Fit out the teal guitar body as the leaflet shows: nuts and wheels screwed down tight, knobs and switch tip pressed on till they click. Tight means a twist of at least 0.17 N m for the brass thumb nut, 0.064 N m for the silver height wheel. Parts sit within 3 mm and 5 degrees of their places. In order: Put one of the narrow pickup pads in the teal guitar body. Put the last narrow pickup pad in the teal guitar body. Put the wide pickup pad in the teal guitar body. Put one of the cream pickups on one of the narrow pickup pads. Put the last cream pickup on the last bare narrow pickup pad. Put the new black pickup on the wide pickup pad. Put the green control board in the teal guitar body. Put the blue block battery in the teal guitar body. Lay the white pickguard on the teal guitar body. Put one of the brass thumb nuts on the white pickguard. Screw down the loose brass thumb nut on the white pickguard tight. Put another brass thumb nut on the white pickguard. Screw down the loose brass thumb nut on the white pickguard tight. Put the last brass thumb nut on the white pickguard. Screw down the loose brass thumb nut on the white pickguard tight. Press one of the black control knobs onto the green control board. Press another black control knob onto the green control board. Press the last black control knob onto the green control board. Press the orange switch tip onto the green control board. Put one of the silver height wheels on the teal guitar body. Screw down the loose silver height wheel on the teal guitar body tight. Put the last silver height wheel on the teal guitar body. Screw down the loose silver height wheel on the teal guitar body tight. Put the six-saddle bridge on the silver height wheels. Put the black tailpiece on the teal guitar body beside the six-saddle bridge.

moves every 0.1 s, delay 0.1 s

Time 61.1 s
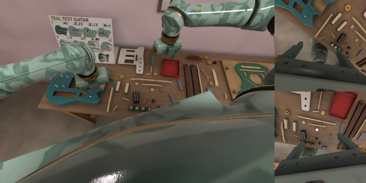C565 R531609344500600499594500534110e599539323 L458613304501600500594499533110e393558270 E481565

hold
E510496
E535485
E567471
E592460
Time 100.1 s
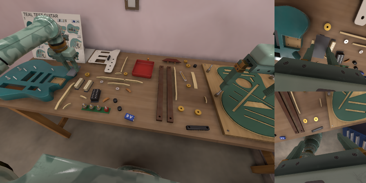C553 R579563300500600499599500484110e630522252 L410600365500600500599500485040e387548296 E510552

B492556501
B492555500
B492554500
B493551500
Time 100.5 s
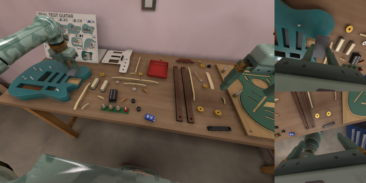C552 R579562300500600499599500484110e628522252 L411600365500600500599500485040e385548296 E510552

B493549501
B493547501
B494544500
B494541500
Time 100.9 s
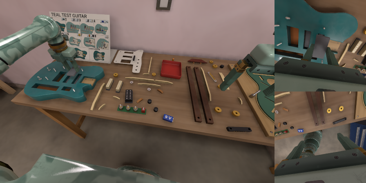C553 R579563300500600499599500484110e628522252 L410600365500600500599500485040e385548296 E510552

B495536500
B495532500
B496528500
B496524500
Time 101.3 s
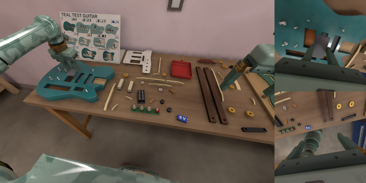C553 R579562300500600499599500484110e631522252 L411600365500600500599500485040e388548296 E510552

B497520501
B498515501
B499510500
B499505500
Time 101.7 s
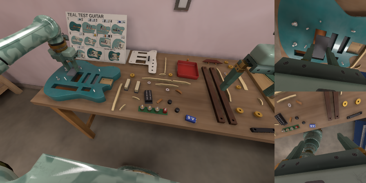C553 R579562300500600499599500484110e631522252 L411600365500600500599500485040e388548296 E510552

hold
hold
hold
hold
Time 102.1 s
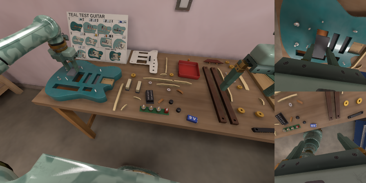C553 R579563300500600499599500484110e630522252 L410600365500600500599500485040e387548296 E510552

L500506501
L500511503
L500513504500501500500
L500510504
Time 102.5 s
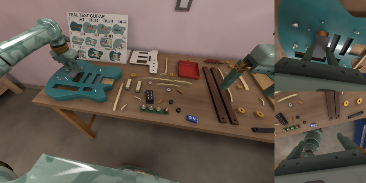C553 R579563300500600499599500484110e630522252 L410603366500600500599500485040e388549296 E510552

L500506502
hold
hold
hold
L500500499
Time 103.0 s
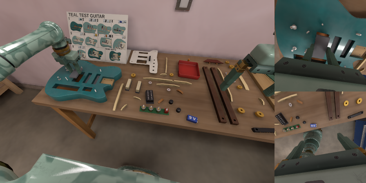C553 R579563300500600499599500484110e631522252 L411606366500600500599500484040e389551297 E510552

L500502499
L500504499
L500504500501500499500
L500504500
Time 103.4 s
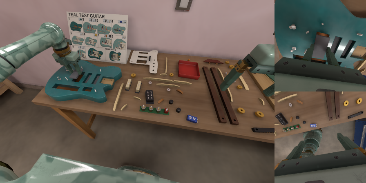C553 R579563300500600499599500484110e631522252 L411607366500600500599500484040e389551297 E510552

L500504499
L500504499500501500500
L500504500
L500504500
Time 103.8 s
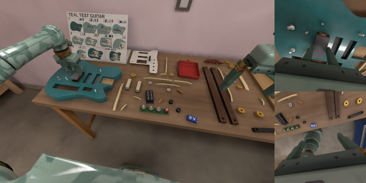C553 R579563300500600499599500484110e631522252 L411609366501600501599499484040e389552296 E510552

L500505499501500500500
L500505499
L500504500
L500505500
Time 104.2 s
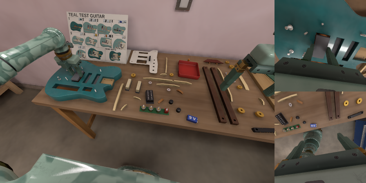C553 R579563300500600499599500484110e631522252 L411611366501600501599499484040e389553296 E510552

L500505500
L500504499
hold
hold
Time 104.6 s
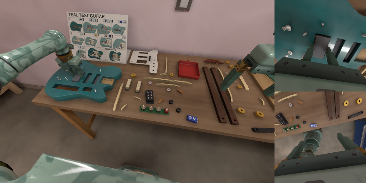C553 R579563300500600499599500484110e631522252 L411613366501600501599499483040e389554296 E510552

L500499500
hold
L500499500500500500514
L500499500500500500507
hold
L500500499
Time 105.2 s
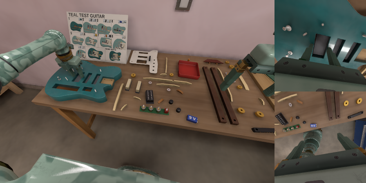C553 R579563300500600499599500484110e631522252 L411613366501600501599499483047e389554296 E510552

L501493499
L502481499
L514473498
L533474495
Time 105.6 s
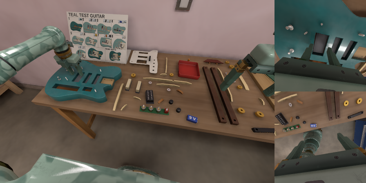C553 R579563300500600499599500484110e631522252 L412608366501600501599499484047e389552296 E510552

L548482494499501500500
L555491493
L557496493499501500500
L557499493
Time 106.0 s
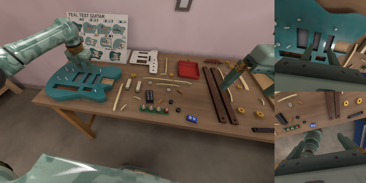C553 R579563300500600499599500484110e630522252 L429602364501600501599499483047e393550300 E510552

L557499493500501500500
L558500492
L558499492500501500500
L557500493500501500500
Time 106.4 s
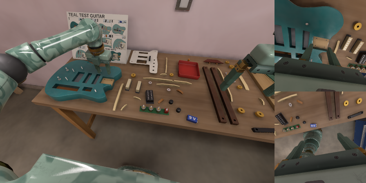C553 R579563300500600499599500484110e630522252 L457601361500600500598500481047e405550308 E510552

L556502493
L555505493500501500500
L543510494
L526516496500501499500
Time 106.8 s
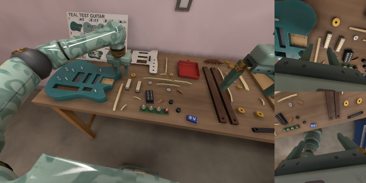C553 R579563300500600499599500484110e630522252 L478603359500600500598500480047e421550314 E510552

L510515498500501499500
hold
hold
hold
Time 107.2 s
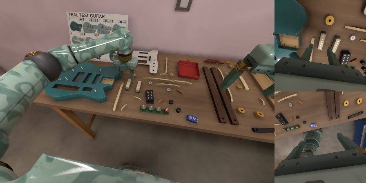C553 R579563300500600499599500484110e631522252 L486608358500600500598500479047e427553315 E510552

hold
hold
hold
L499500500
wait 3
L503512501500500500483
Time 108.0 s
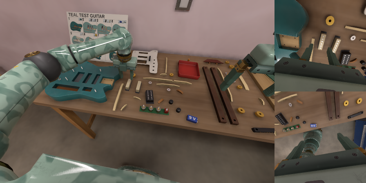C553 R579563300500600499599500484110e630522252 L485608358500600500598500479047e426553315 E510552

L505525502
L504529501
L502524500
L500514499
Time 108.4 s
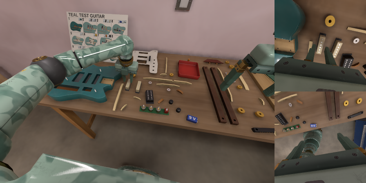C553 R579563300500600499599500484110e630522252 L486615359500600499598500479030e429558314 E510552

hold
hold
hold
L500500500500499501470
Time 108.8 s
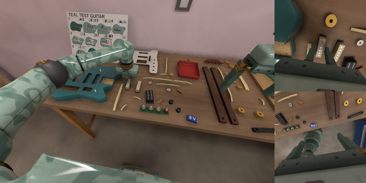C553 R579563300500600499599500484110e630522252 L487620359500600500598500479030e430560313 E510552

hold
L500500499500500500500
hold
L500492499
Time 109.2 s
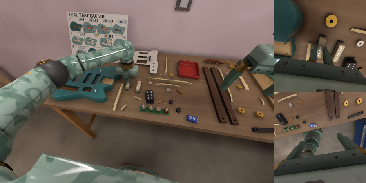C553 R579563300500600499599500484110e630522252 L487620359500600500598500480018e430560314 E510552

L500478500
L494462500
L484451501500499500500
L469454502
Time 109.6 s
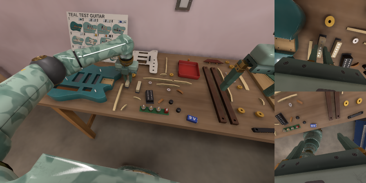C553 R579563300500600499599500484110e630522252 L486612359500600500598500480018e428555314 E510552

L453468503499499500500
L442483503499498500500
L437492504
L437499504500498500500
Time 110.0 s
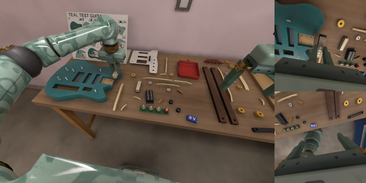C553 R579563300500600499599500484110e630522252 L468597360500600500598500482018e413547312 E510552

L438503504
L449507503
L466513502500499501500
L484512501
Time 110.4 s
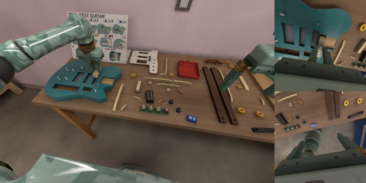C553 R579563300500600499599500484110e631522252 L445598361501600500599500484018e398548304 E510552

L494507500
L499501499500500500500
hold
hold
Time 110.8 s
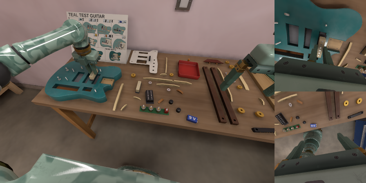C553 R579563300500600499599500484110e630522252 L438602362500600500599500484018e396549302 E510552

hold
hold
L501499500
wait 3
L500501499
L500503499
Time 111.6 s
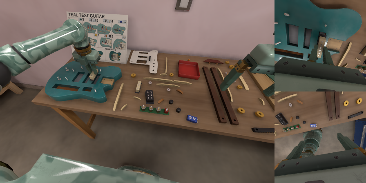C553 R579563300500600499599500484110e630522252 L439602362500600500599500485018e396549303 E510552

L500504500
L500504500
L500504500
L500504500
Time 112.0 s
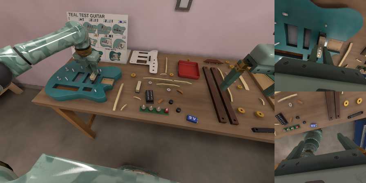C553 R579563300500600499599500484110e631522252 L439604362500600500599500485018e396550302 E510552

L500504500
L500505500
L500505500
L500505499
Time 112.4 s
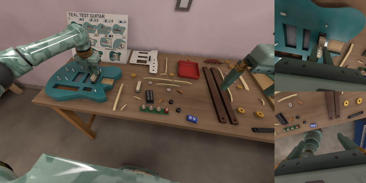C553 R579563300500600499599500484110e631522252 L439606362500600500599500485018e397551302 E510552

L500504499
L500505499
L500505500
L500505500
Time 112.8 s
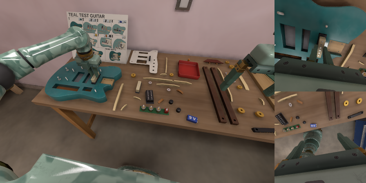C553 R579563300500600499599500484110e631522252 L439609362500600500599500485018e397552302 E510552

L500504500
L500505499
L500505499
L500505499
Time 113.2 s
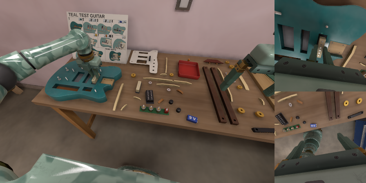C553 R579563300500600499599500484110e631522252 L439611362500600500599500484018e397553302 E510552

L500504500
hold
hold
L500500500500500500515
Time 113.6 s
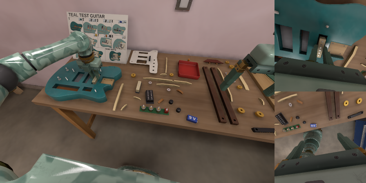C553 R579563300500600499599500484110e631522252 L439613362500600500599500484018e397554302 E510552

L500500500500500500512
hold
hold
hold
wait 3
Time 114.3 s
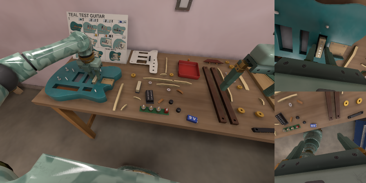C553 R579563300500600499599500484110e630522252 L439613362500600500599500484030e397554302 E510552

L501493499
L503481499
L514475497
L533476494500501500500
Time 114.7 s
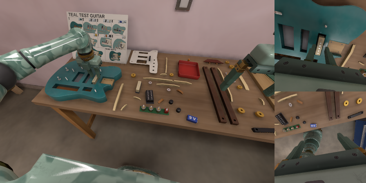C553 R579563300500600499599500484110e631522252 L440608362500600500599500485030e397553302 E510552

L548483492
L556491492500502500500
L557497491e534502516
L557499490500501500500e537503515
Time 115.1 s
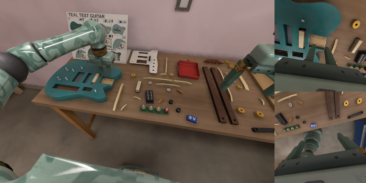C553 R579563300500600499599500484110e630522252 L461602359500600500598500482030e405549308 E510552

L556499491500502500500
L557500491
L556502491
L553506491500501499500
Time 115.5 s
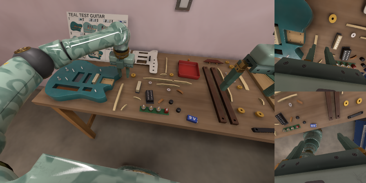C553 R579563300500600499599500484110e630522252 L482602356499600500598501481030e423550315 E510552

L543511493
L524516496
L510514498501501500500
L502507500
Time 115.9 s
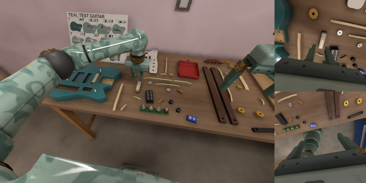C553 R579563300500600499599500484110e630522252 L500608353499600499598500480030e437552316 E510552

L500501500
L499500500500500499500
hold
hold
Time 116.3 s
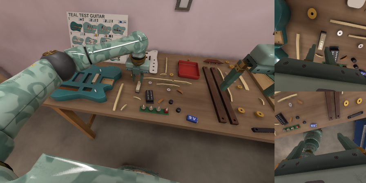C553 R579563300500600499599500484110e630522252 L500609353500600500598500479030e438553316 E510552

L502512501500499500500
L505524502500498500500
L504528502
L501524501
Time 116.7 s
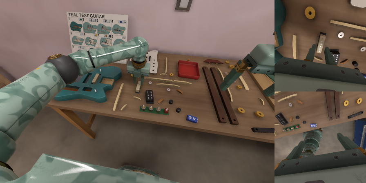C553 R579563300500600499599500484110e630522252 L501614354500600500598500480030e440556315 E510552

L500514500
hold
L500500500
hold
